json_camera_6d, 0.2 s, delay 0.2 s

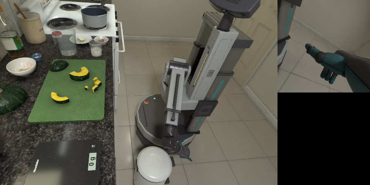R 300 431 1161, 5 68 74, 100 3 -9, 0, tips 100 56 75, 19 32 102, 6 34 100, -9 33 99, -29 101 98. Camera 1503, 10 -72 -69
{"arm": {"position": [0.300, 0.431, 1.161], "rotation": [0.085, -0.736, 0.672, 0.995, 0.032, -0.091], "gripper": 0.000, "thumb": [0.100, 0.056, 0.075], "index": [0.019, 0.032, 0.102], "middle": [0.006, 0.034, 0.100], "ring": [-0.009, 0.033, 0.099], "little": [-0.029, 0.101, 0.098]}}

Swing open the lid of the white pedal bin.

{"arm": {"position": [0.297, 0.447, 1.176], "rotation": [0.085, -0.736, 0.672, 0.995, 0.032, -0.091], "gripper": 0.000, "thumb": [0.099, 0.056, 0.075], "index": [0.019, 0.033, 0.102], "middle": [0.005, 0.034, 0.099], "ring": [-0.009, 0.033, 0.099], "little": [-0.028, 0.101, 0.098]}}
